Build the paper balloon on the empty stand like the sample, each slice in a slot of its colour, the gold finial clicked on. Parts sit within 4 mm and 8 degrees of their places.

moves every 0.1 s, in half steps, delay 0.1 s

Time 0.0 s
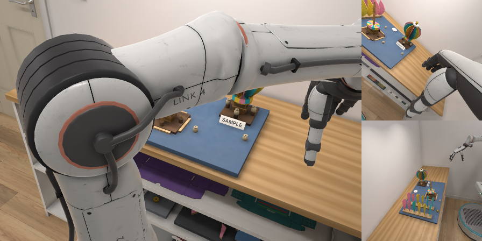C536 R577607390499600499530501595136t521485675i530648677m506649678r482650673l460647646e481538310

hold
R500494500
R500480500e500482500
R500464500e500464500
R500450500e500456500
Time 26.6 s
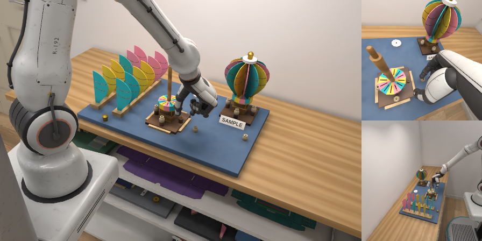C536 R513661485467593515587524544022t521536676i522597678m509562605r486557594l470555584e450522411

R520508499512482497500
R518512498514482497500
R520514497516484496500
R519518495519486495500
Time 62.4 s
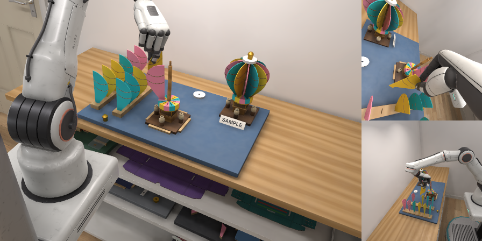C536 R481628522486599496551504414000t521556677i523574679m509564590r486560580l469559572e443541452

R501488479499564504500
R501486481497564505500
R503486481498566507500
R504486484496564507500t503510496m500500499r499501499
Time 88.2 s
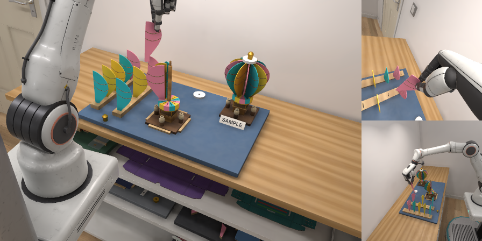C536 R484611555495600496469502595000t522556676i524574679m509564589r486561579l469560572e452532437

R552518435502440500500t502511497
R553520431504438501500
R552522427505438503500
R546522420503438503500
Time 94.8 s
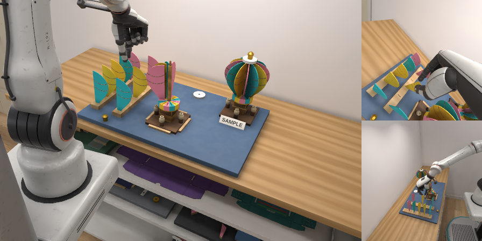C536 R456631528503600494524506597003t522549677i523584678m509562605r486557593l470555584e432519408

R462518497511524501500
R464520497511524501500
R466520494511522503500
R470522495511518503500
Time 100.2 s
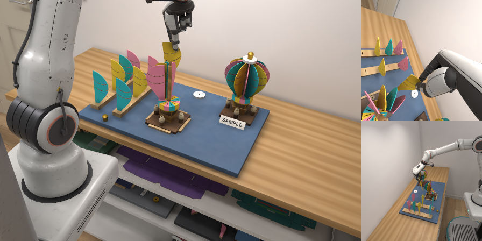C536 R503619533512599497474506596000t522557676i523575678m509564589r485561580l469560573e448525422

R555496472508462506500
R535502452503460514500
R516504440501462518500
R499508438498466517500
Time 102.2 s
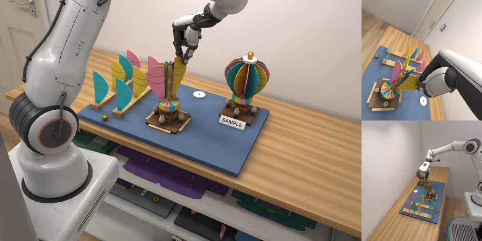C536 R508623513493600504432492573000t522557676i523575678m509564589r485561580l469560573e464532425

hold
hold
R500502498
R498506499
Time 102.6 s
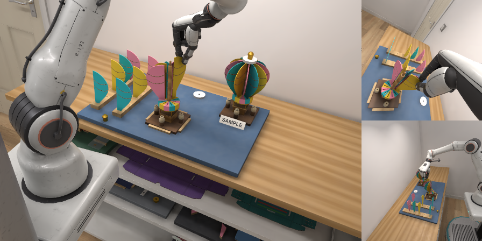C536 R508623513493600504432492573000t522557676i523575678m509564589r485561580l469560573e464532425

R498508499
R498510499
R499514496
R499516496
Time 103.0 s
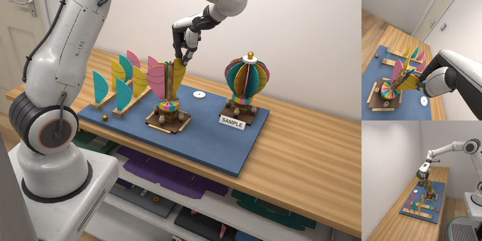C536 R508625513492600504432492573000t522557676i523575678m509564589r485561580l469560573e465532426

R500516498
R500514498
hold
R497500497
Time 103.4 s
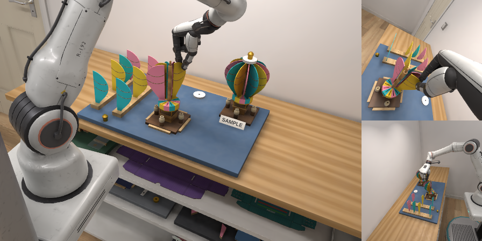C536 R508629513492600503432492573000t522557676i523575678m509564589r485561580l469560573e466533426

Rt502509497
hold
Rt502507498i501493498
R500500498t500502499i500498499
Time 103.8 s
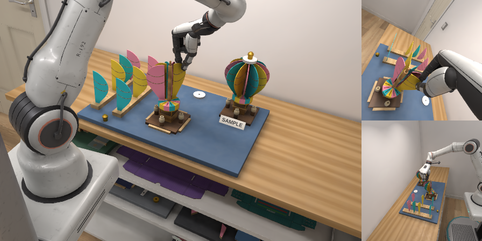C536 R508629513493600504432492573000t522557676i523575678m509564589r485561580l469560573e465532426

R500500500t500499500i500501500
Rt500499500
Rt500499500i500502500
Rt500498500i500503500
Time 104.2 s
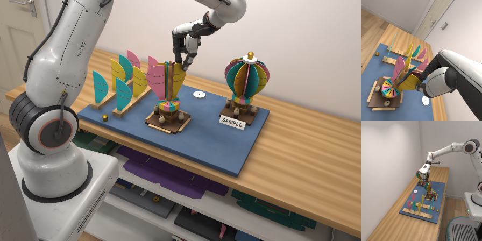C536 R508630513492600504432492573000t522555676i523576678m509564589r485561580l469560573e466533427

Rt500494500i499507500m500499502r500499502l500499502
R500492498m500501505r500498506l500500504
R500486498t500497500i499505500m500499507r500498505l500498505
R499474502500502500500m500498511r500498509l501497508
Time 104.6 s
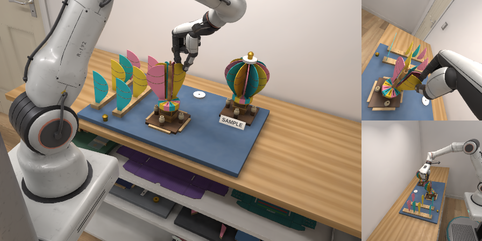C536 R508629513493600504432492573002t521550676i523582678m509564592r486559582l468559575e466533427

R494466508498506499500
R483464521497516497500m500501505r500499507l502498504
R470468536494526493500m500500503r500500503l501500502
R454480547492538492500m500500503r500500502l501500502
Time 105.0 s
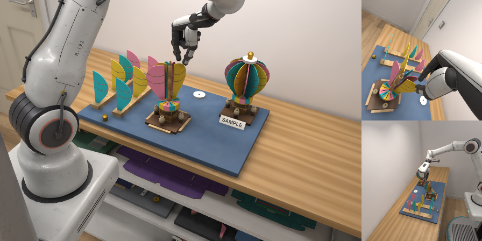C536 R507623516494600502437494577002t521549676i522584678m509562602r486557591l469556582e463531425

R440492555491550490500
R431502553494554491500
R428508551496552491500
R433514544498548492500
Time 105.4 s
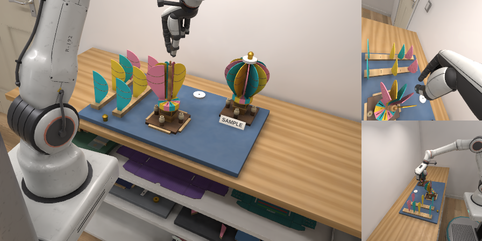C536 R496622527499600495466504594002t521549676i522584678m509562605r486557593l470556584e451526423

R436516541500544494500
R441518536503542495500
R444518533503538497500
R446518530503534497500
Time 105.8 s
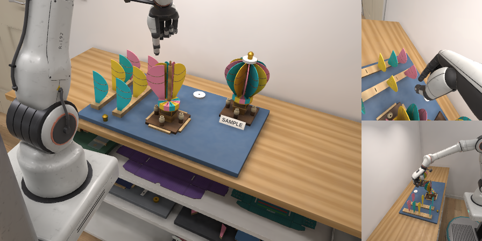C536 R483626536501600492500508600002t521549676i522584678m509562605r486557594l470556584e443523421

R445518528505532497500
R447520528508530498500
R449520525510528499500
R451520525510524499500
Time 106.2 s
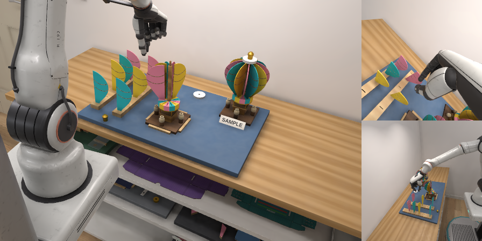C536 R471630543501600495525505597002t521549676i522584678m509562605r486557594l470556584e438523422

R450520523510524499500
R454522522511522501500
R456522521511520501500
R463522518511518501500
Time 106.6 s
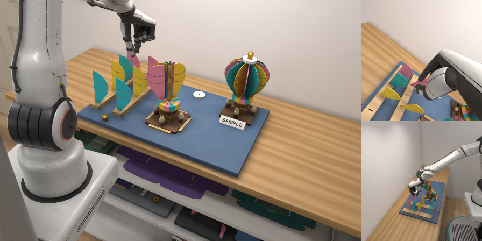C536 R461635549501600502542498591002t521549676i522584678m509562605r486557594l470556584e435524425

R470522512509514502500
R483520506504508501500
R494516501502504500500
R500508498
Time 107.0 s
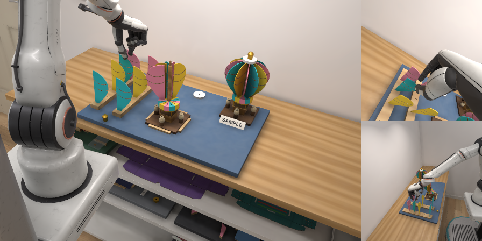C536 R454640553501600507551494586002t521549676i522584678m509562605r486557594l470556584e432525429

hold
hold
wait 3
R503496497
hold
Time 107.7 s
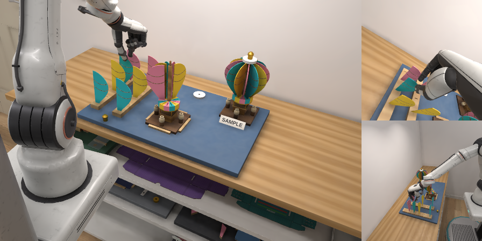C536 R454641553501600507552493585002t521549676i522584678m509562605r486557594l470556584e432525429

hold
hold
R501516498t500503500i500496500
R501532498t500504500
R501534498i501495500
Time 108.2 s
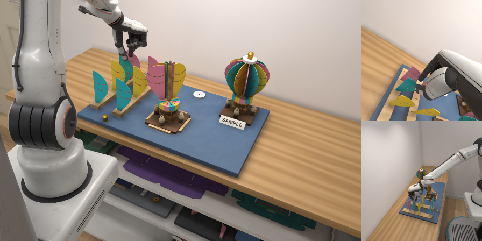C536 R454642553501600507552493585001t521550676i522583678m509562605r486557594l470556584e433526430

R501522498t500503500i501495500
R501510498t500503500i501495500
Rt500503500i501495500
Rt500504500i500496500
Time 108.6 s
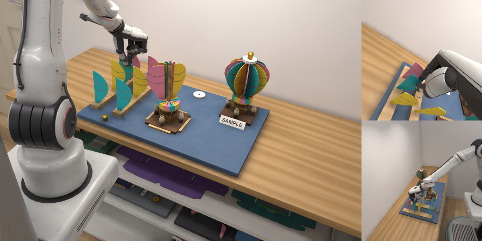C536 R455648553501600507552493585000t522554676i523577678m509562605r486557594l470556584e433527433

Rt500501500i500498499
Rt500504498i500494497m500500498r500500498l500500498
Rt501508497i502491496m500499495r500500496l501500496
R500490498t501512496i501494497r500500496l501501496
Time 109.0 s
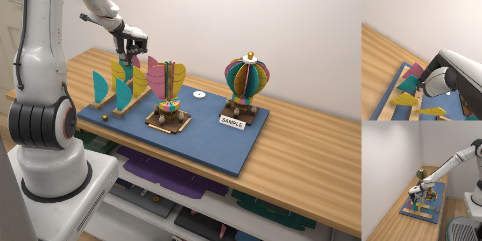C536 R455648553501600507552493585000t521554677i524573678m509562605r486557593l470556584e433527433

R500478498i501496498m500500495r500500496l501501496
R501462498t501511497i501497498m500500495r500500496l501501496
R501456496i501497498r500501496
R501468498i500497498m500500496r500501496l500501497
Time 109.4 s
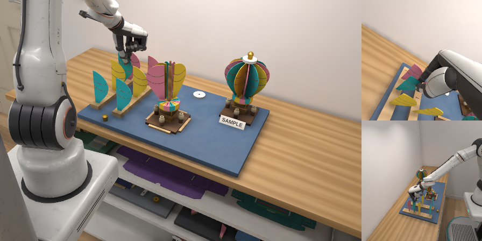C536 R455644553501600507552493585000t521553677i524571678m509562598r486557588l470557578e433526431

Ri500497498m500500496r500501496l500501497
hold
Rm500501496r500501496l500501497
R503496495
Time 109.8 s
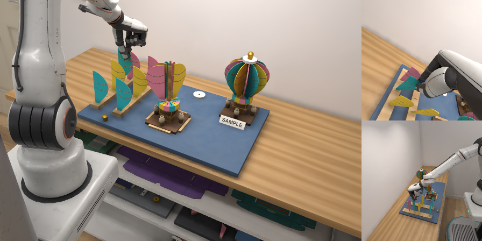C536 R455640553501600507552493585000t521553677i524571678m509562593r486558583l470558575e432525429

R513494493500498500500
R528490489498496499500m500501498r499502499l500501499
R553482480493494498500
R574474473491492498500
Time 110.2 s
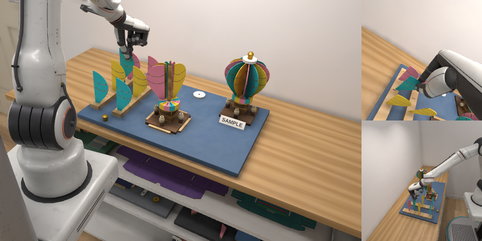C536 R457640552502600506551494586000t521553677i524571678m509563590r486559580l469559572e433525428

R591470467491488498500
R596470463493486496500
R603468459493484496500
R603470459491484496500
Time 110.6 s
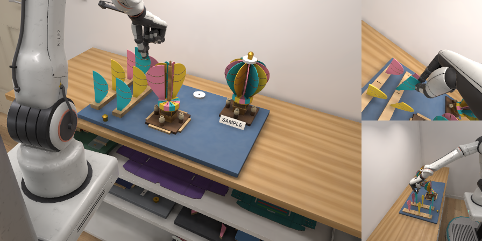C536 R476634546503600500543498590000t521553677i524571678m509564589r486560580l469560572e438524424

R602472462492482494500
R601474460495480495500t502512496i501498498r500501499
R598476456497478495500
R600476454497476495500
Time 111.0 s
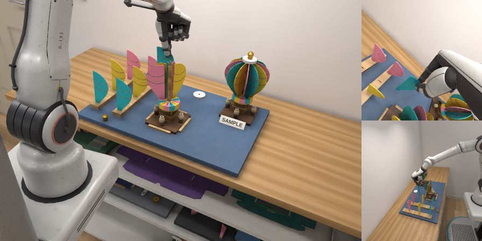C536 R498628537506600496531502595000t522554677i524572678m509564589r486560580l469560572e444524422

R595476451499476496500t501511497i501489497
R587476451500474498500
R567480448500472500500
R544484446502474501500
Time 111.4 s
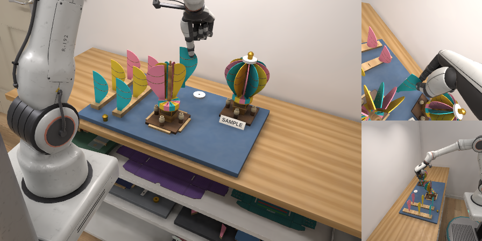C536 R519623527509600497512502599000t521557676i523575679m509564589r486561579l469560572e451525420

R512488443503474505500
R489490439502472510500
R469496444501474512500
R459502451501478512500
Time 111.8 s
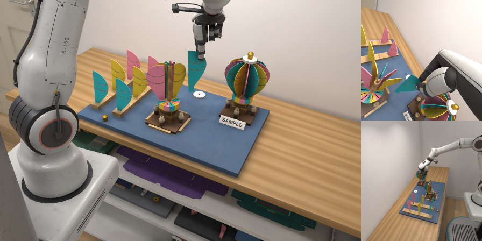C536 R523620515505600501492499600000t521557676i523574679m509564589r486561579l469560572e454525417

R459508467500486508500
R464514478498494507500
R472516488497498505500
R482510494
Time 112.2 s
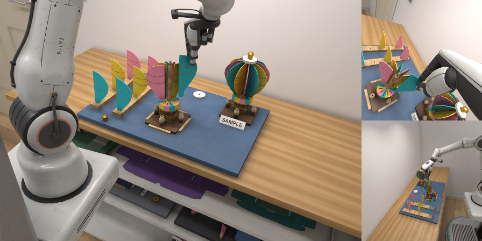C536 R515622508498600503481497598000t521557676i523574679m509564589r486561579l469560572e452523413

R491504496
hold
hold
R500500498500498500500
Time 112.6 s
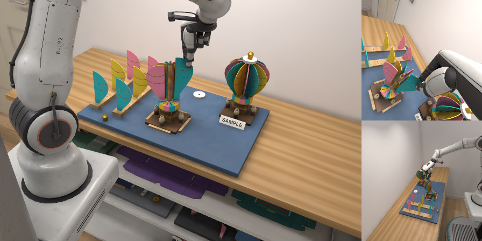C536 R512623507497600502481497598000t521557676i523574679m509564589r486561579l469560572e451523413

hold
hold
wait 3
R496498499
hold
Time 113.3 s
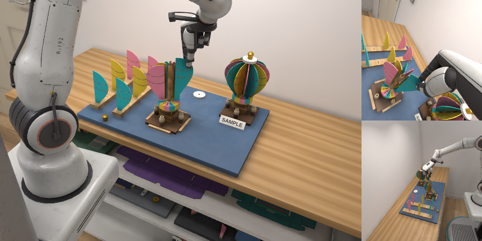C536 R513623507497600502480497598000t521557676i523574679m509564589r486561579l469560572e451523413

hold
hold
R500500498504500501500
R501500496507500502500
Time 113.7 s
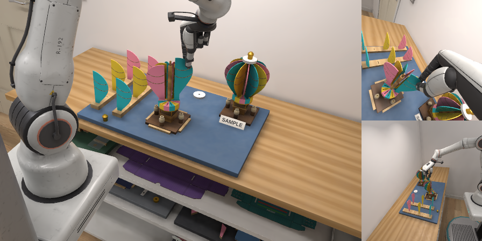C536 R512623507497600503480497598000t521557676i523574679m509564589r486561579l469560572e451523413

R500500492509500502500
R500502492511500503500
R500502494509500504500
R501500496507500502500
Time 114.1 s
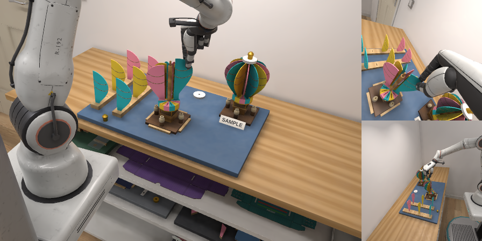C536 R512624507495599510480489597000t521557676i523574679m509564589r486561579l469560572e451523412

R499500496
hold
hold
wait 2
R500500500
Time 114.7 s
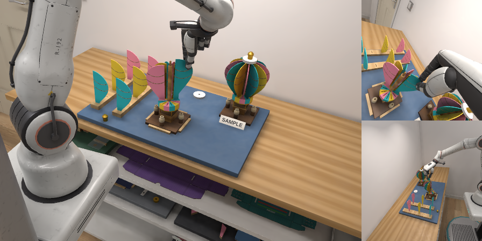C536 R512624506495599512480487597000t521557676i523574679m509564589r486561579l469560572e451523411

R500502500
R498508500
R498512499
R500514498t503510497
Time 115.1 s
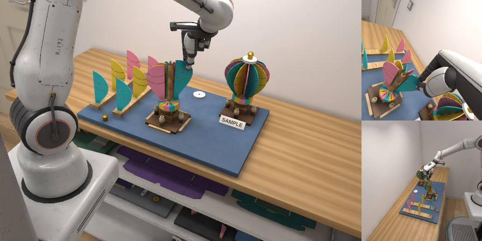C536 R512626507495599512480487597000t521557676i523574679m509564589r486561579l469560572e452523412

R500516498
R499516496
R500514498
R500506498
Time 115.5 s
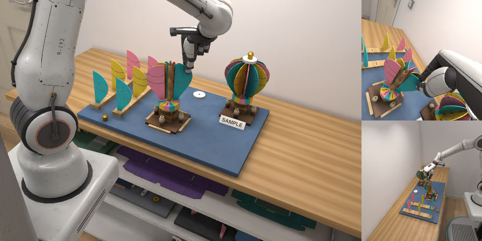C536 R512629506495599512480487597000t522556676i523574679m509564589r486561579l469560572e453523412

hold
hold
R500500498t501508498i501492497
Rt500503499i500497499
Rt500499500i500501500
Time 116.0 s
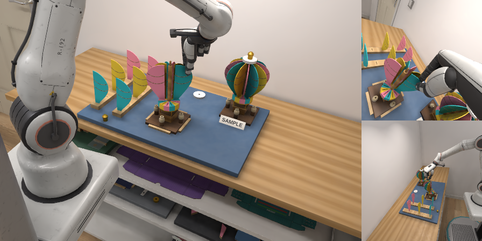C536 R513630506495599512480487597000t522556676i523574679m509564589r486561579l469560572e453524413

R500500498i500501500
Rt501498500i500502500
R500498498t501498500i500502500
R500492500t500494500i499507500m500499502r500499502l500499502
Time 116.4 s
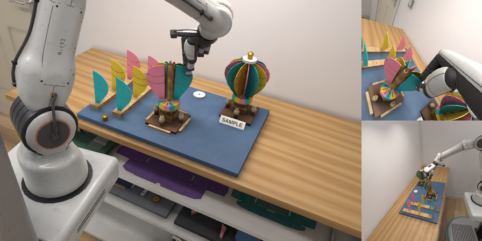C536 R513630506495599512480487597000t522554676i523576679m509564589r486561579l469560572e454524413

R500484500t500494500i499508500m500500503
R499472504500502500500t500496500m500498510r500497509l501497507
R499462511500506498500t500499500i500503500m500499507r500498506l502496506
R493460529495512497500t500501500m499499510l501498507
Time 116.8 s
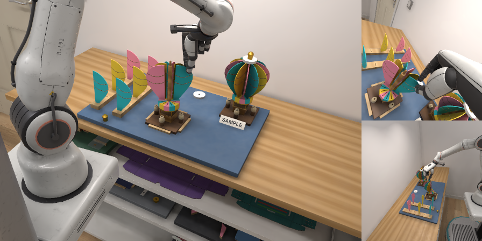C536 R513626507495599512481487597004t522548676i522584679m509562596r486558585l469557577e453523412

R487466545492520494500m499500507r500500503l501499505
R474482560488528493500m500500506l500501504
R465496565490532492500m500500503r500500503l501500503
R461506566492532492500r500500503
